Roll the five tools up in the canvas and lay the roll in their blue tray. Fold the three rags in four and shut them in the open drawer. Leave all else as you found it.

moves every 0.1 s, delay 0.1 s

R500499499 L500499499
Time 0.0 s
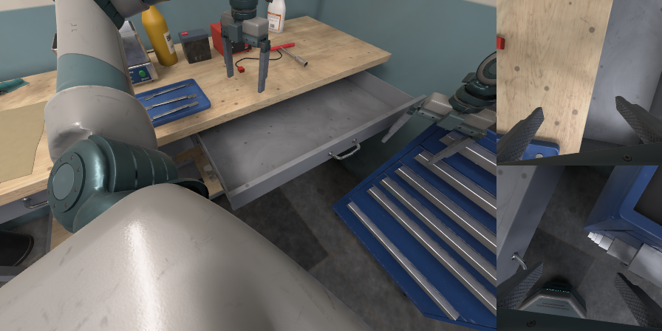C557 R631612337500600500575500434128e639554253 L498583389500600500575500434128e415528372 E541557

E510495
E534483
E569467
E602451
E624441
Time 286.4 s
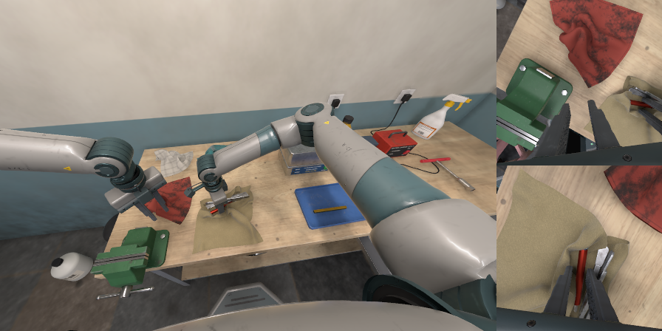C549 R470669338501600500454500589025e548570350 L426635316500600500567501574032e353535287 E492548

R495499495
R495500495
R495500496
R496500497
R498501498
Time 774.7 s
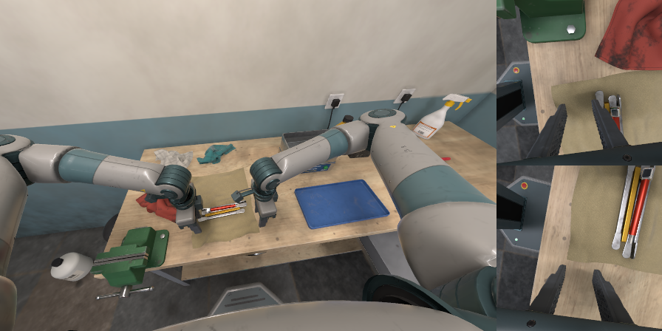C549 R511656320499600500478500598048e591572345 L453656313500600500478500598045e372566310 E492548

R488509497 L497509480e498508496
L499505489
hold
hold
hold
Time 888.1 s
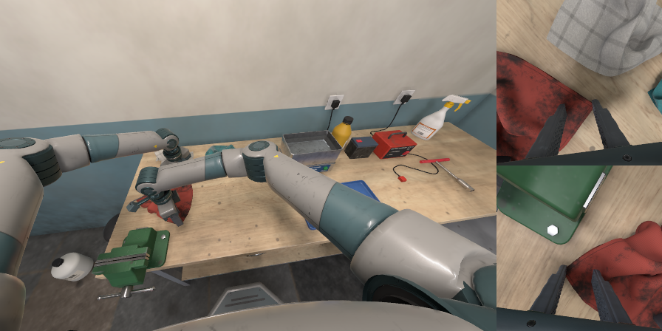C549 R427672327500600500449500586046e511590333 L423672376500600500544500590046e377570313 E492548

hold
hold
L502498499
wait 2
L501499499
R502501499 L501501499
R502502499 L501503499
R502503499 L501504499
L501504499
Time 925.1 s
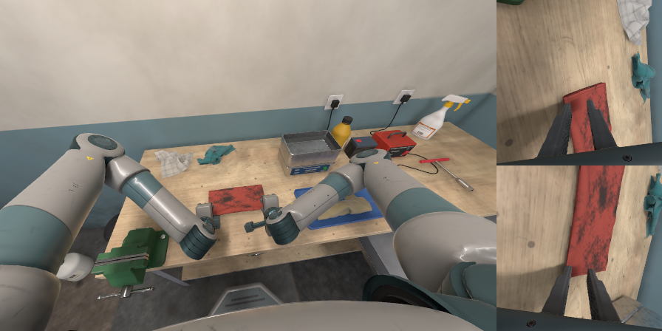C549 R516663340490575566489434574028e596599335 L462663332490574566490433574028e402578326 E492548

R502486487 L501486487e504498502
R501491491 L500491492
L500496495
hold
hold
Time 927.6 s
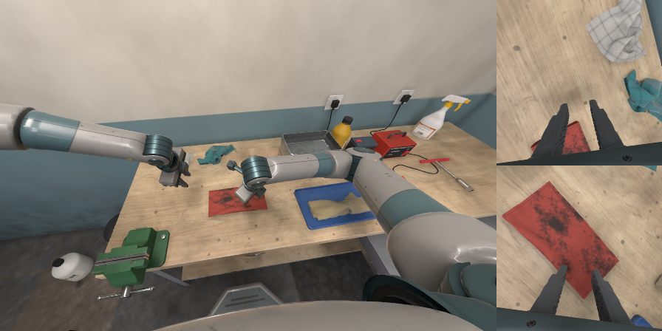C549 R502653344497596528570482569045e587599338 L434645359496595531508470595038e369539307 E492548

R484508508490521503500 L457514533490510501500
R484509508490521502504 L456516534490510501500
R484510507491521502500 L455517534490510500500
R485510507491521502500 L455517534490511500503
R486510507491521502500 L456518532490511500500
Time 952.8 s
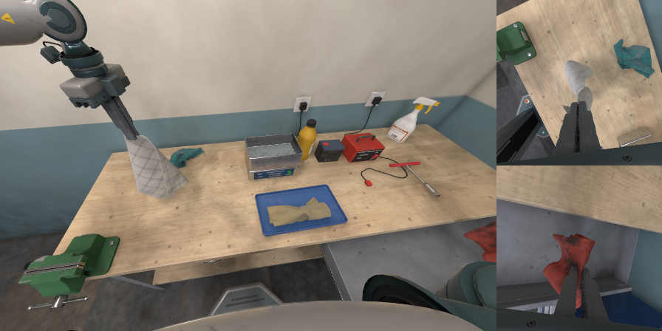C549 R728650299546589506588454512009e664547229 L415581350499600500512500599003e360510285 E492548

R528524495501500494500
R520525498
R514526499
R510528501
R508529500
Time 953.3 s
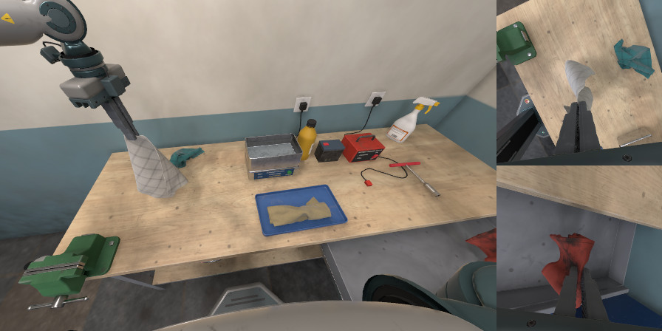C549 R740662297552585507584448512009e665551238 L415581350499600500512500599003e360510285 E492548

R507528500
R506525500
R505521500
R504517500
R502510499
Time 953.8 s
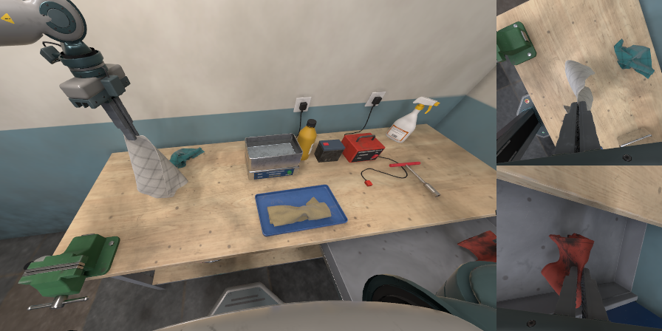C549 R743674298552585507584448512009e665556249 L415581350499600500512500599003e360510285 E492548

hold
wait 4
R499498499
hold
hold
R499498499
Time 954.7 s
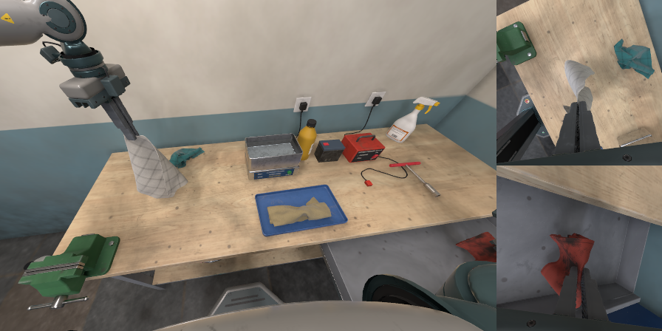C549 R743676298552585507584448512009e665557252 L415581350499600500512500599003e360510285 E492548

R499498499
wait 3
R499502499501500498500
R498506499501500497500
R496511499501500496500
R496513498500500496500
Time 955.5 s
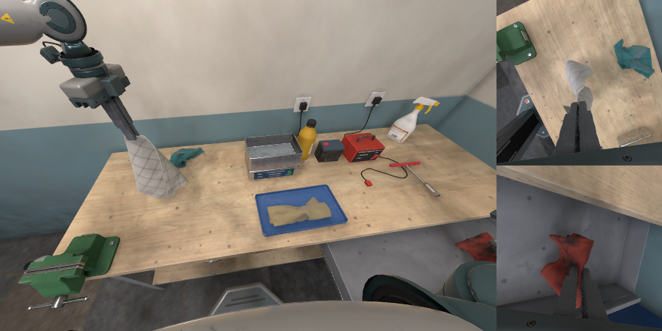C549 R743677298553584508584446511009e665557252 L415581350499600500512500599003e360510285 E492548

R495514498500500496500
R493514497500500496500
R488513497501500496500
R483512496501500496500
R477512496501500496500e500501506
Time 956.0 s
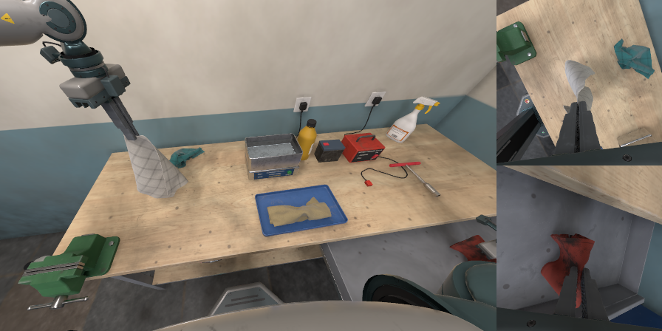C549 R740684297557581508581442511008e665560257 L415581350499600500512500599003e360510285 E492548

R474511496500500496500e500500506
R475509496500500497500e500500506
R479507496
R486504497501500498500
hold
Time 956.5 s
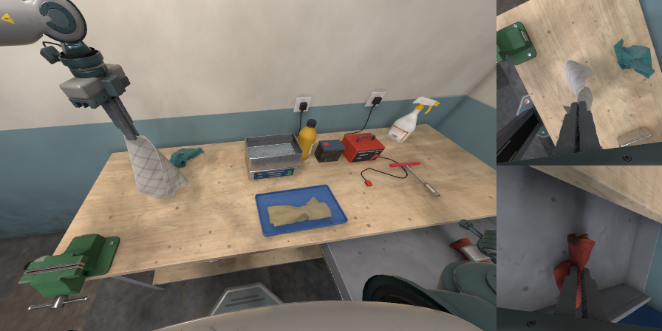C549 R731688296561579508578439511008e665560258 L415581350499600500512500599003e360510285 E492548

hold
hold
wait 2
R495501499500500498500
R490505498500500497500
R483510497500500496500
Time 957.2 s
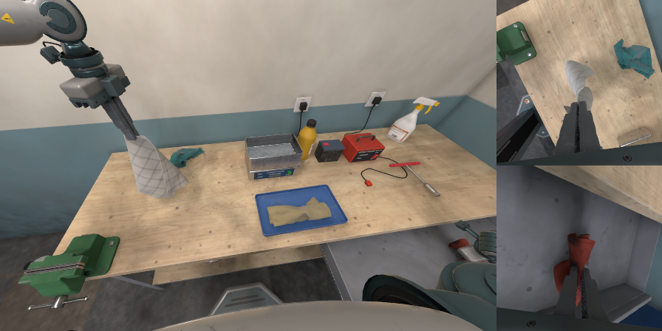C549 R729689295561579509578438511008e664560258 L415581350499600500512500599003e360510285 E492548

R480513496501500495500
R478515496
R477516496501500496500
R478516496
R477516496500500498500
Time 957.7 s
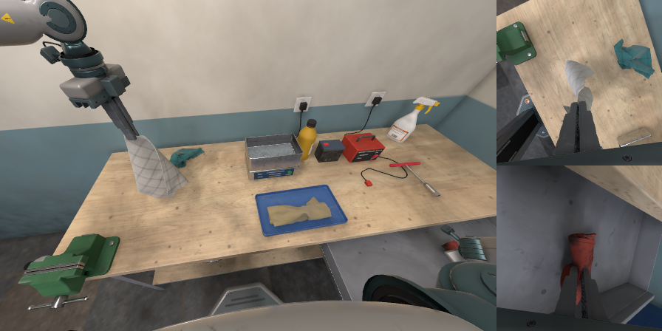C549 R722695294565575509575434510008e664564263 L415581350499600500512500599003e360510285 E492548

R479516496
R478517496e496515510
R481516496e496515508
R483513497e497513505
R490508497
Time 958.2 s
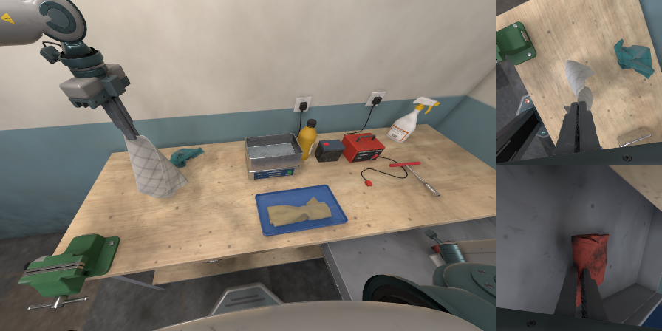C549 R713702293566574509574433510008e662569267 L415581350499600500512500599003e360510285 E492548

hold
R498500499
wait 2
R499499499
R498500499
R497502499
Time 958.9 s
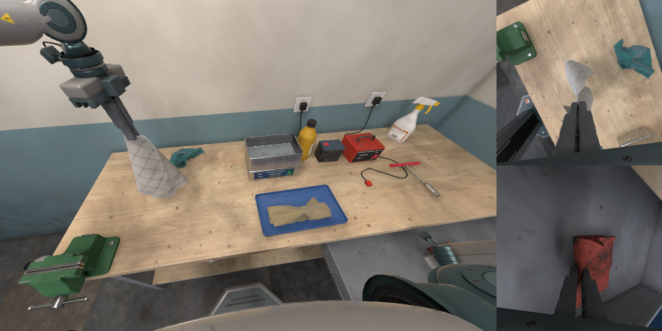C549 R710705293566575509574433510008e662571268 L415581350499600500512500599003e360510285 E492548

R496503499
R495504498
R495504498
R495504498
R496503499
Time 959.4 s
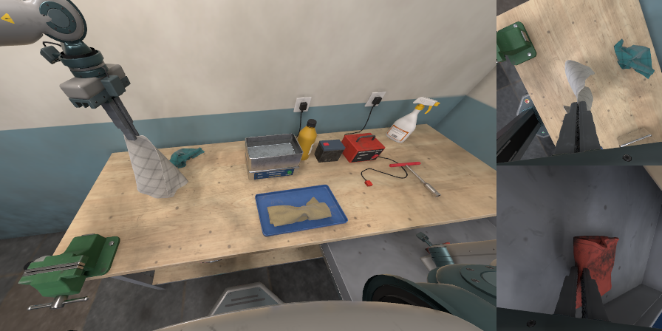C549 R709706293566574509574433510008e661573269 L415581350499600500512500599003e360510285 E492548

R497502499
hold
hold
hold
R500498499500500500510
R502497500500500500513
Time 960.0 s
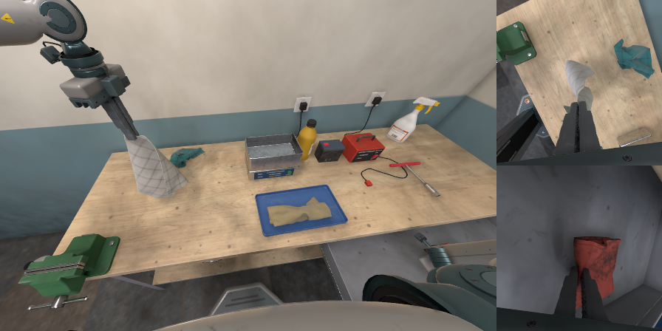C549 R708707292566574509574433510008e661574270 L415581350499600500512500599003e360510285 E492548

R503496500
R504496500500500500508
R504495500
R503494500
R500492499
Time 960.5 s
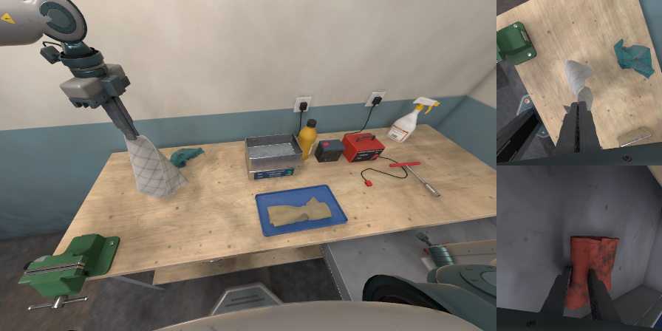C549 R709707293566575509574433511029e661573269 L415581350499600500512500599003e360510285 E492548

R496491499501500500503
R492488498
R488485497
R484482497
R483480496500500500503
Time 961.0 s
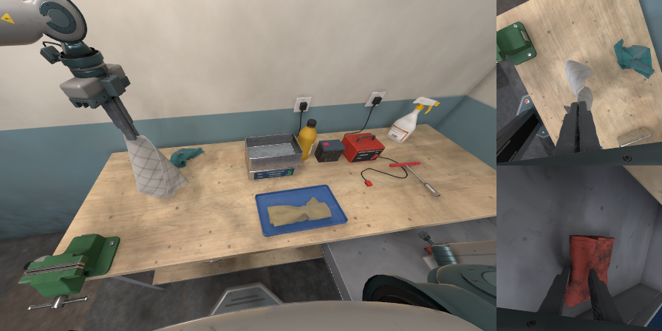C549 R708703293566575510574433510032e662570267 L415581350499600500512500599003e360510285 E492548

R483479496
R485479497500500500506
R487477499499500502500
R488475500499500506506
R489472500498500510500
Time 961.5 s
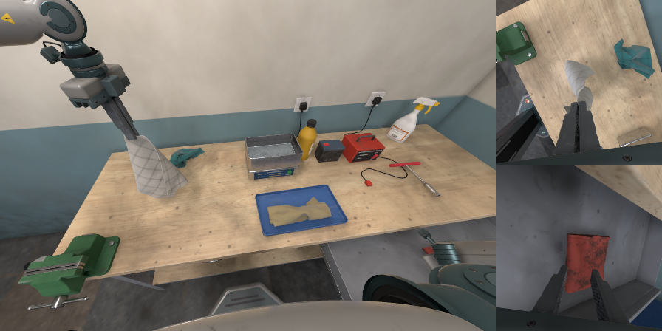C549 R701695292566575509574434510041e664563262 L415581350499600500512500599003e360510285 E492548

R490470501498500513506
R490470502498500515500
R491471503498500516506e501470468
R491475502499500515500
R493479503499500512500
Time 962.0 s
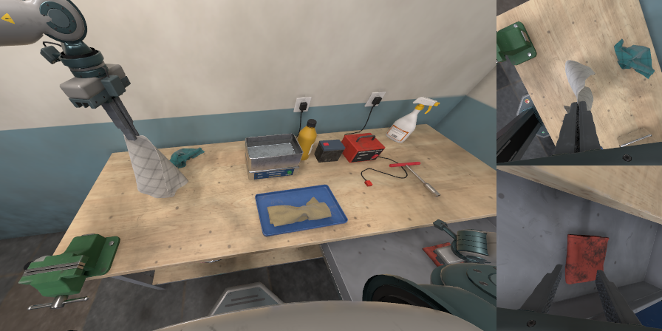C549 R698683293552585506585448512059e665550250 L415581350499600500512500599003e360510285 E492548

R495487501
hold
R499497500500500501500
hold
hold
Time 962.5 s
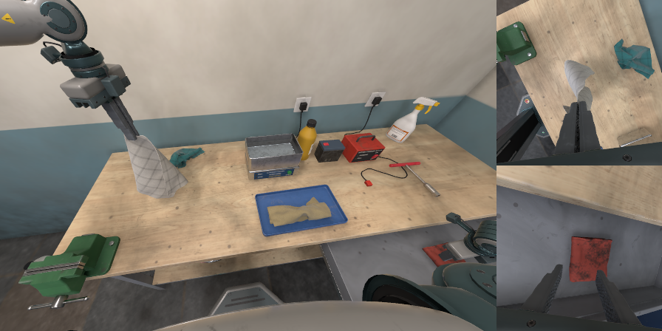C549 R696678294542591506590457512059e665545245 L415581350499600500512500599003e360510285 E492548

hold
R496484502500500502500 L500499498500498500500
R493468507500500504500 L501499499500496500500
R489450512500500507500 L501499499500494500500
R487441515499500508500 L501499499500493500500
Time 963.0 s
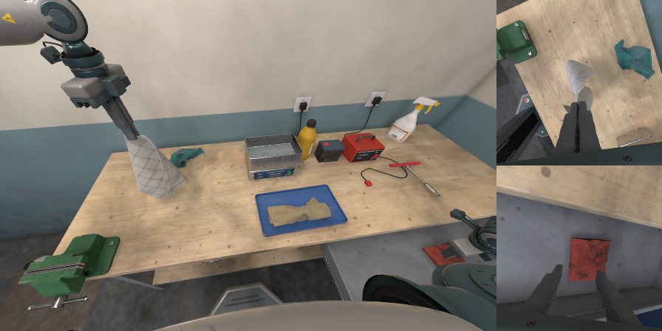C549 R695672295540592506591460512059e665542243 L416581350499600500509501600003e360510285 E492548

R485437518499499509500 L502500499500492500500
R483439520499499510500e494478482 L502500499500492500500
R481448521499500509500 L503500499500492500500
R478460522499500508500 L503499499501491500500
R474470522499500507500 L503499499501491500500
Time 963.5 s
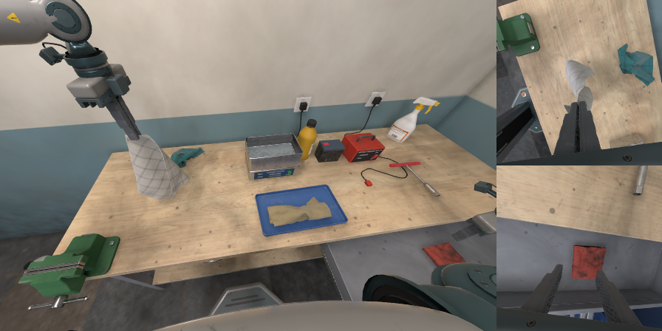C549 R689649303528596504595472513059e662531234 L417581350499600499498501600003e362509286 E492548

R469477524499500507500 L503499499501490500500
R462481525499500506500 L503499500500490499500
R457483527498500505500 L503499500500490499500
R452484527498500505500 L503499500500489500500
R448485528498500505500 L504499499500489500500
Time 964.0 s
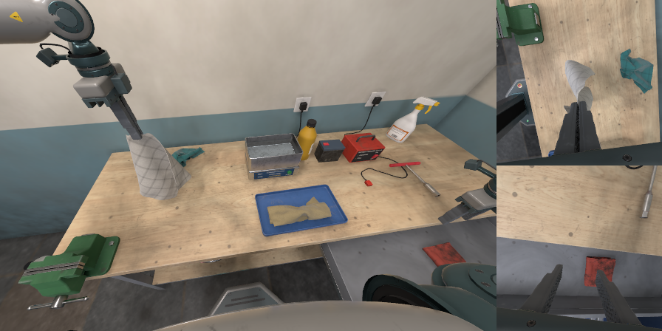C549 R674640314519598502597481514059e663531237 L419581351500600500484500599003e362508287 E492548

R444486528499500505500 L504499499500489500500
R441488528499500505500 L504499499500489500500e506494503
R440489527500500504500 L504499499500489500500
R439491526500500504500 L504499499500488500500
R440493524500500504500 L504499499500489500500
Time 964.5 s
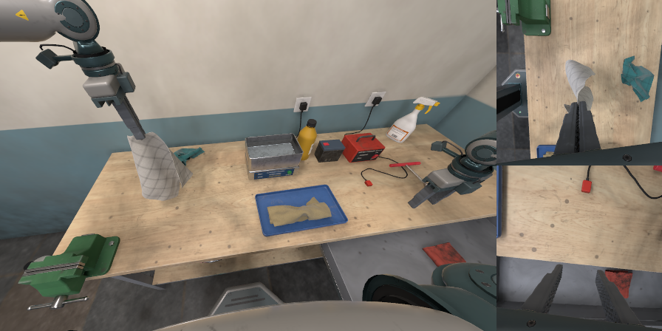C549 R651635326513599501598487514059e664539247 L421581351499600499469500595003e364506287 E492548

R441494523500500504500 L503499499500489500500
R442496520501500503500 L503499499500489500500
R443498518502500503500 L503500499501489500500
R444499516502499503500 L504500499501489500500
R444499516502498503500 L504499499500489499500
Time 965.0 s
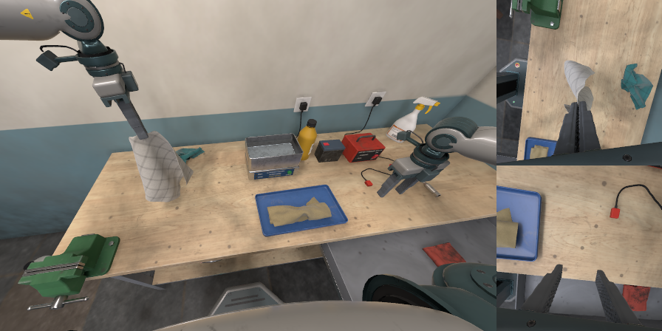C549 R627633335508600502599491514059e664550260 L423581351499600499454500589003e366505288 E492548

R444500515502498503500 L504499499500488499500
R443501515502498502500 L504499500500487499500
R443501514502497502500e485531544 L504500499500487500500
R442501514502497502500e482530546 L504499499500487500500
R442501513502496502500 L504499499500488500500
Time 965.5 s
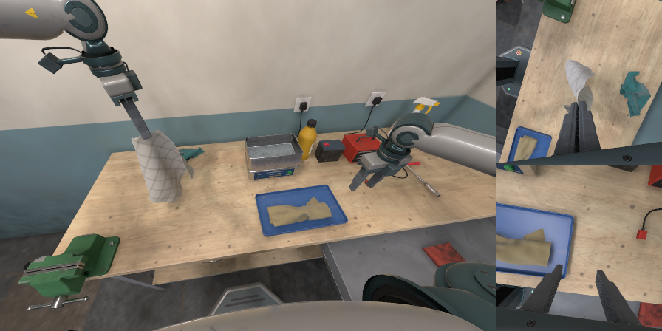C549 R604634342505600505598494517059e661563276 L425581351500600499439501579003e367504289 E492548

R441502511502496502500 L504499499500488500500e508493503
R441502510502495502500 L504499499500488500500
R441501510503495503500 L504499499501489500500
R441501509503495503500 L504499499501490500500
R441501508503496503500 L503499499500491500500
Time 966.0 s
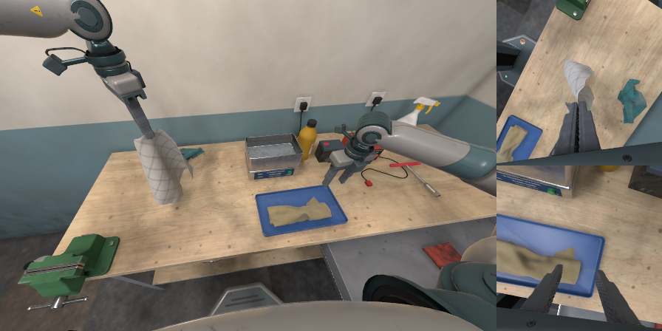C549 R580635347502600508597497523059e651575295 L427581351500600499427500568003e370501289 E492548

R440501506503495503500 L502499499500492500500
R441501505503495503500e463521540 L502499499500493500500
R441500504503495503500e462517539 L501499499500495500500
R442499503504495503500
R441499502505495504500
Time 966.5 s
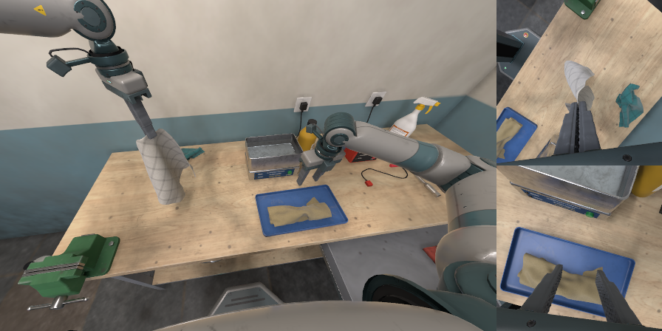C549 R556636350497599512596499529059e637584311 L428581351500600499420500561003e371500289 E492548

R440498501506494504500
R438497500507494504500
R437496499508493504500
R437495498510493505500
R437494497511493506500
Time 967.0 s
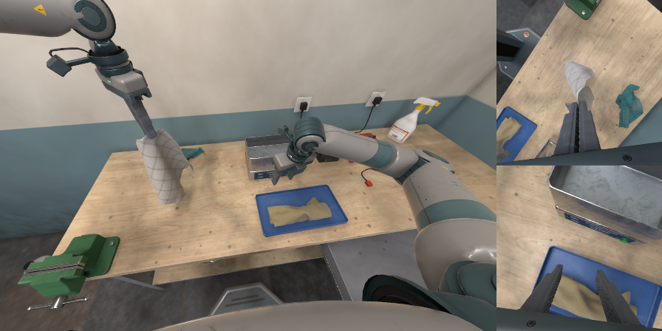C549 R531635351491597520593501537059e620591325 L428581351500600499420500560003e371500289 E492548

R438494497512493506500
R439493497513492506500 L501499498
R441493497513492506500
R443492497513492507500
R447492496513492507500e462509510
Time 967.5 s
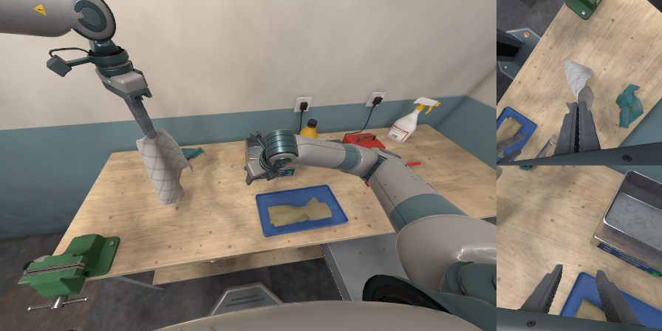C549 R505633350480591535588501547059e600597334 L428581351500600499420500560003e372499289 E492548

R450492496513492507500e467509508
R454492495513492508500e472509505
R456492495513493509497e477512502
R458491495514493511500
R460490496515492512500
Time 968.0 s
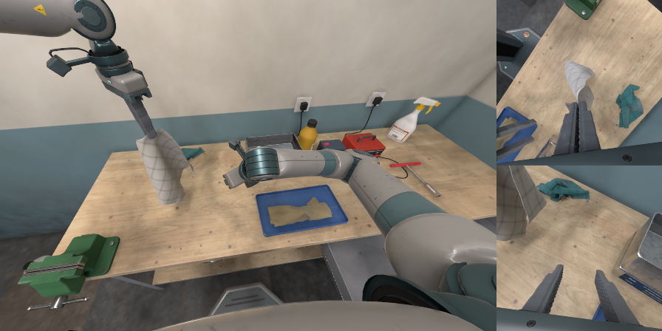C549 R485630349467581549583500556056e586601337 L428581351500600499420500560003e372499289 E492548

R461489496516492513500
R462488496516492514497
R463488495516492514500 L501499499
R466488496515492514500e499517490
R470489496514493513500e500515491
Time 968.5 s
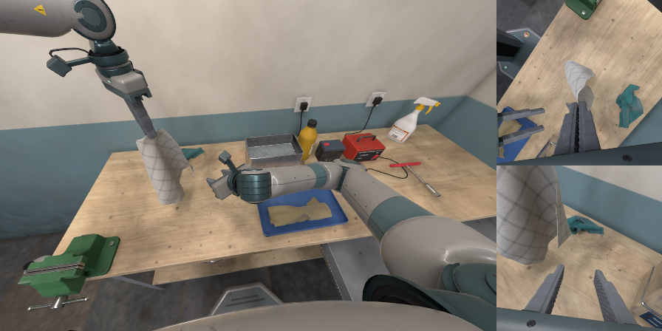C549 R468626348448561560576501565053e580609335 L428581351500600499420500560003e372500289 E492548

R475490496513494511500
R483493496509496508500
hold
hold
hold
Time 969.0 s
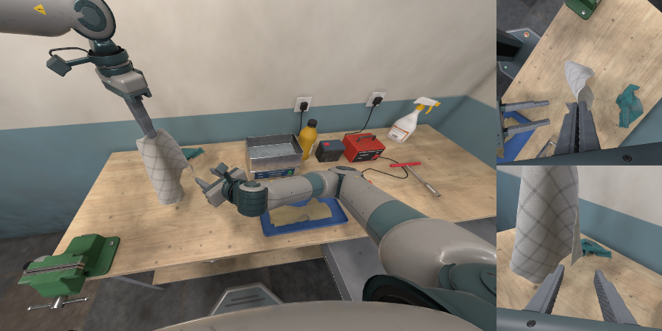C549 R460623347437545563571500570053e579614332 L428581351500600499420501560003e372499289 E492548

hold
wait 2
R502499500
L502499498
hold
hold
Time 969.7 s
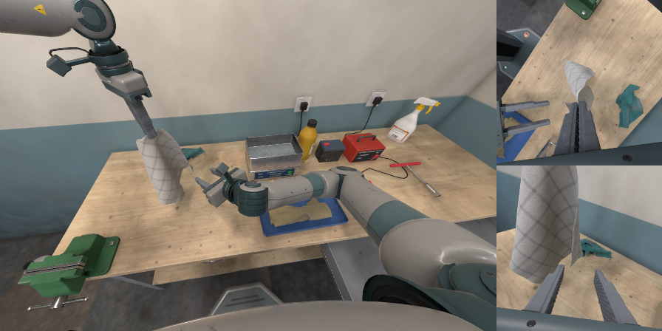C549 R460623347437545563571500570053e580614331 L428581351500600499420501560003e372499289 E492548

L501499499
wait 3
R496498499502499502497
R492497498504498503500
R492497498504498503500
hold
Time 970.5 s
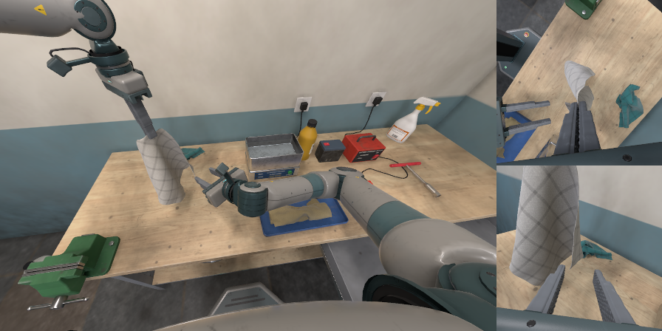C549 R460622348436544563571500571050e580615331 L428581351500600499420500560003e372499289 E492548

R499498498501499501500
hold
hold
hold
hold
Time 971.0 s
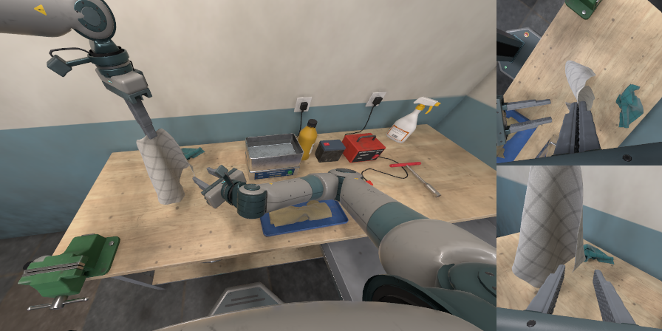C549 R458622347434541563569500572050e580616331 L428581351500600499420500560003e372499289 E492548

hold
R497503502
R492506505
R487511508
R484513509
R484514510
R484513510500500501497
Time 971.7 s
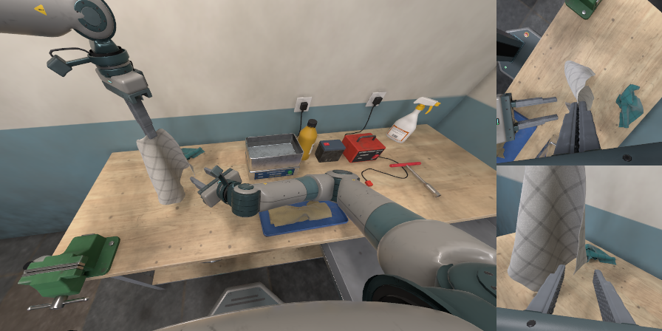C549 R453626350434541563569500572050e577617330 L428581351500600499420500560003e372499289 E492548

R485511511e491501501
R486509512
R487508513
R488507512500500500497
R490506510
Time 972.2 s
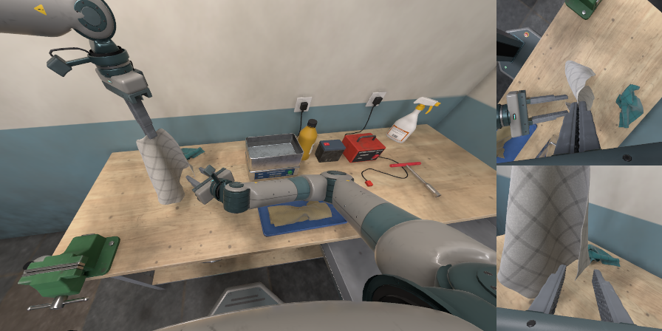C549 R447631356434540563570500572044e573618330 L428581351500600499420500560003e372499289 E492548

R493504507
R496502504
R499500501
hold
R501499499500500500491
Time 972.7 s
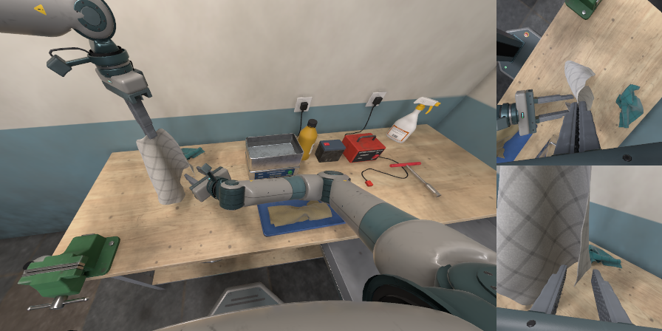C549 R444632358434541563570500572044e571619330 L428581351500600499420501560003e372499289 E492548

hold
R501499499
hold
R501498499501500500492
hold
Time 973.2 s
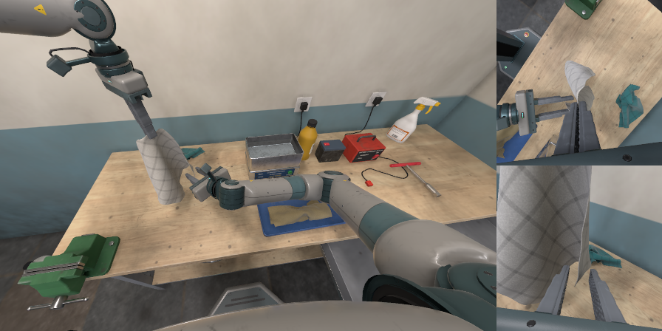C549 R444632358434541563570500572027e571618330 L428581351500600499420501560003e372499289 E492548

R501499499500500500491
hold
R501499499500500500492
hold
R501499499500500500490
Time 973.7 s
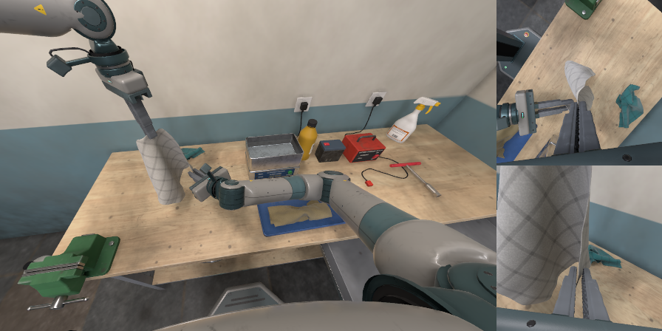C549 R444632358434541564570500572010e571618330 L428581351500600499420501560003e372499289 E492548

hold
hold
hold
hold
hold
